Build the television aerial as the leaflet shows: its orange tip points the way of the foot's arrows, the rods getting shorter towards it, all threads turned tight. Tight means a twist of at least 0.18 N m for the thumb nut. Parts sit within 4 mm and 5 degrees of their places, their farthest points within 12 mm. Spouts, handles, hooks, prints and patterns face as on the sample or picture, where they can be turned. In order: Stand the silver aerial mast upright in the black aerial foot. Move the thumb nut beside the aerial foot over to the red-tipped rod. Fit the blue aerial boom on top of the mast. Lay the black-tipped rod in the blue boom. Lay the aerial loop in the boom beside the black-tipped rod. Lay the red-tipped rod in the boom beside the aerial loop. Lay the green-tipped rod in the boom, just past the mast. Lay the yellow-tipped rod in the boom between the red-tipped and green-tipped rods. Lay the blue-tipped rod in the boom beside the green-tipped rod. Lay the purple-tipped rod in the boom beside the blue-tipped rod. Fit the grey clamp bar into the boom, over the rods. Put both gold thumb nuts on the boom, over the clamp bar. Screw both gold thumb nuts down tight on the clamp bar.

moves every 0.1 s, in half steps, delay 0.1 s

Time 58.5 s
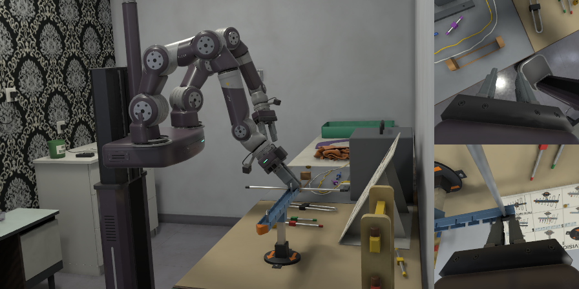C509 R553595620561576478535499594023e494486638 L551585780515591461416491447040e511475777

R498498499
hold
hold
hold
R497492498
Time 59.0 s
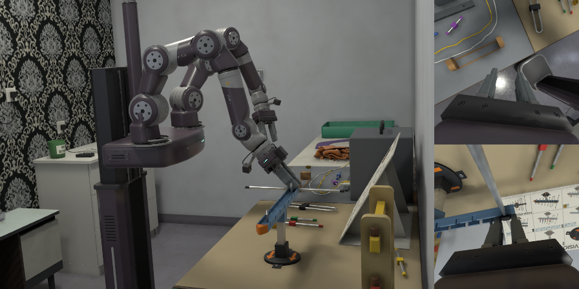C509 R553595620561576478535499594021e494486638 L551585780515591461416491447040e511475777

R497482498
R498470499
R497460500
R499452504
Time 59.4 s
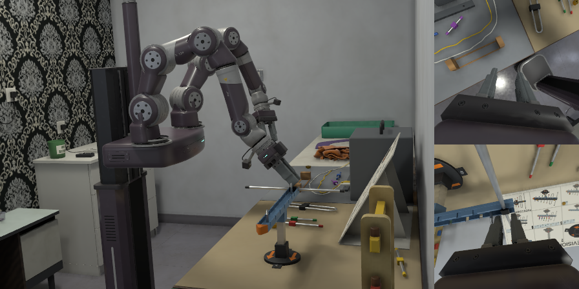C509 R553589620561576478535499594021e491482639 L551585780515591461416491447040e511475777

R500452510
R506468523500502500500
R510490541500504500500
R515512562500506500500
